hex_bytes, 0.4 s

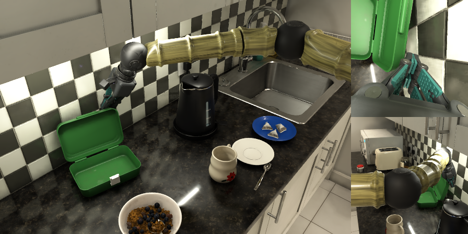R -232 579 920, -47 87 18, -40 -39 83, 0. Camera 751, 0 56 83, 100 0 0

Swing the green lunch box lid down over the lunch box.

8A95D969F85B7C07E5FFF
